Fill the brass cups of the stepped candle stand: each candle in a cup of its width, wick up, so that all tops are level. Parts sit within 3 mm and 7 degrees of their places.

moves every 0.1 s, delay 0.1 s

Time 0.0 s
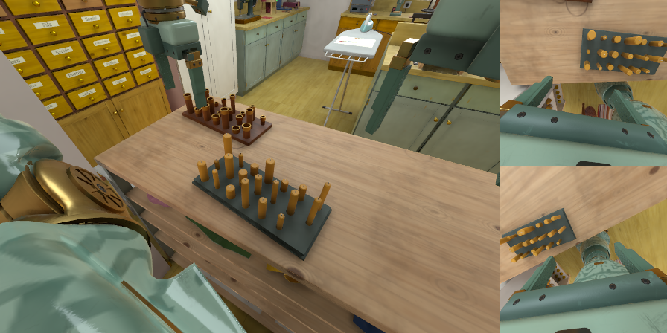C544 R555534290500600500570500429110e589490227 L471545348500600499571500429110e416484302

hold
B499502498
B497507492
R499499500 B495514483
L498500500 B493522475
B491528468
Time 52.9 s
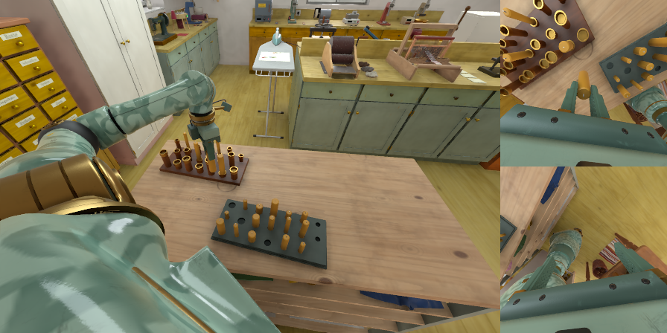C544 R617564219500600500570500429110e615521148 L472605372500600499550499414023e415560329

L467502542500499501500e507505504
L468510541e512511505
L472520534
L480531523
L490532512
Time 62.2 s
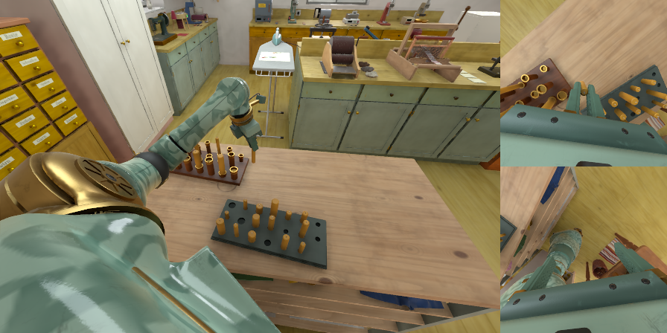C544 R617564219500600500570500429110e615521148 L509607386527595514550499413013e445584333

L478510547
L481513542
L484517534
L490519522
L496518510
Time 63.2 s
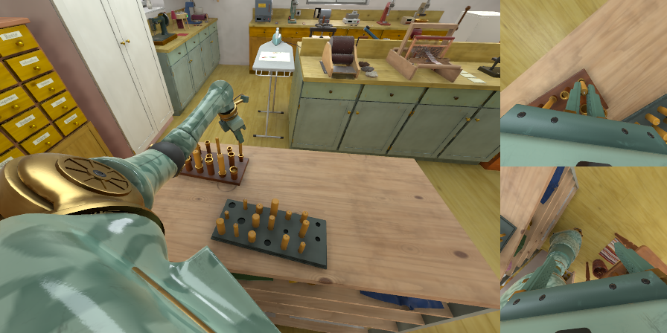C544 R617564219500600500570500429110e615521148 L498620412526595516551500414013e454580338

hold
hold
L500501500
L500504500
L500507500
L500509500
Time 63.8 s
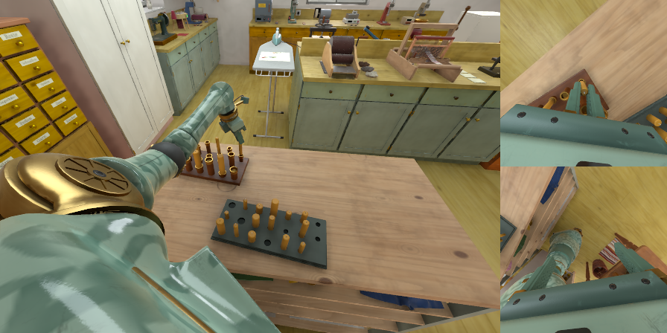C544 R617564219500600500570500429110e615521148 L497621412526595515551500414013e454580338

L500512500
L500513500
L500511500
hold
L499504500
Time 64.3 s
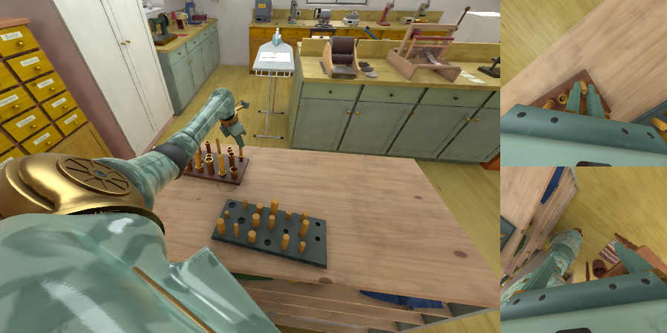C544 R617564219500600500570500429110e615521149 L498625412526595516551500414013e455581338

L499501500
hold
hold
hold
L500501500500500500530
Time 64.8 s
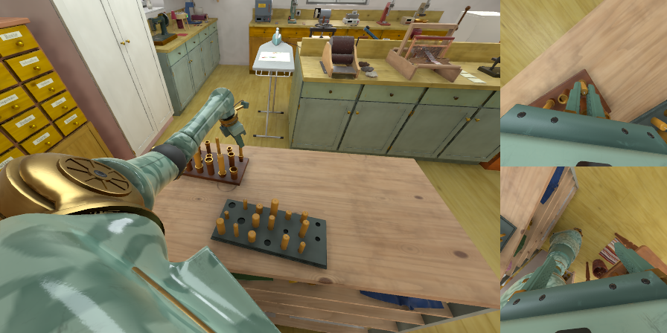C544 R617564219500600500570500429110e615521148 L498625412526595516551500414013e455582337

hold
hold
hold
L499493499500504501500
L500484499499512502500
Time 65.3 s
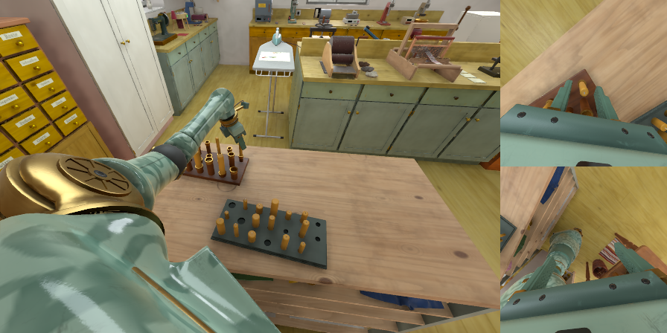C544 R617564219500600500570500429110e615521148 L498625412526595515550500413043e455582337

L502476497498517503500
L505471491498519503500
L510472481499519503500
L516478471499519504500
L520486463499518504500
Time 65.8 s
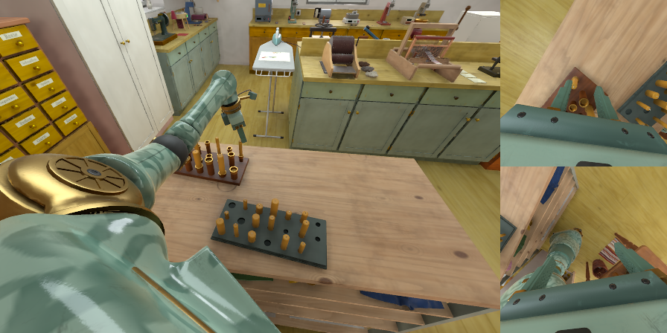C544 R617564219500600500570500429110e615521148 L501612406524597505520500402043e456577340

L523493458499518504500
L524497455499519503500e498510494
L525501454499519503500e500510494
L525503455499519504500e501507495
L526504454500519504500e503506497
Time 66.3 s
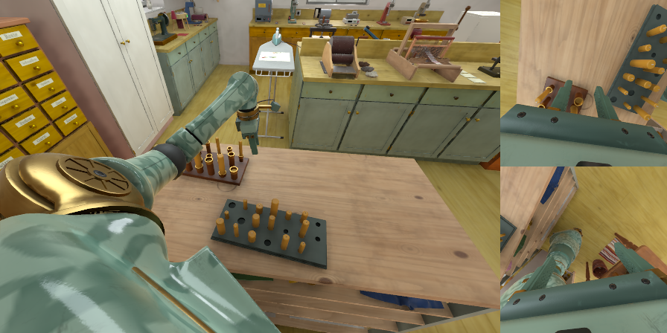C544 R617564219500600500570500429110e615521148 L513610383517599498485501401043e455581337

L525505455500519503500e505506497
L526505454500519503500e506501500
L526504455500518503500e507497502
L525505454501518503500e512500501
L525505454501519503500e515500501
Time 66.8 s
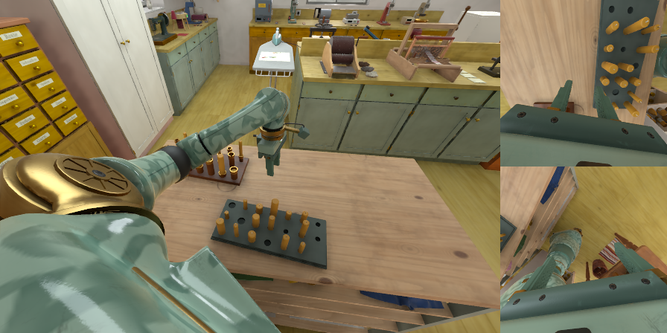C544 R617564219500600500570500429110e615521148 L527612359509600496452500412043e457582337

L526505454501519503500e518498502
L526505455501519502500
L525506455502519502500
L524508456502519502500e526501498
L522511460502518502500e526503495
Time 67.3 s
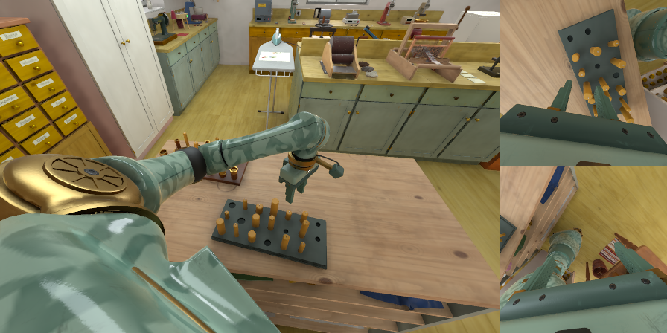C544 R617564219500600500570500429110e615521148 L540616335502600498424500435043e468583336

L518513468502515502500e522509490
L511514479501509501500
L505514489500504500500
L501510496
L500506499
